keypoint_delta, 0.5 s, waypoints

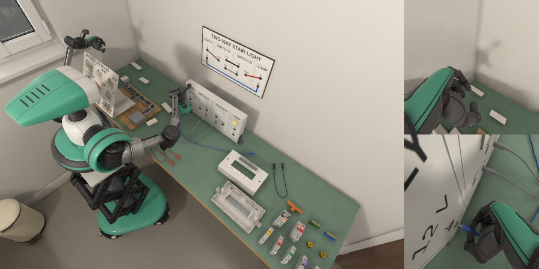R -85 1098 1040, -10 79 60, 66 51 -56, 1, tips 18 35 106, 19 55 108, 7 45 62, -11 43 55, -22 42 50. L -618 803 1292, 62 75 23, 20 13 -97, 14, tips 17 -26 107, 17 -67 108, 6 -43 74, -10 -40 66, -22 -39 60. Base. Camera 1146, 2 80 59, 100 -2 0

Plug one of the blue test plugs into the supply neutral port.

R502498503511498504505494508t504526482i506476480m500499501r501500500l501499501 L501500500501502496498501505i500499500m500500500r500500500l500500500 B500500500
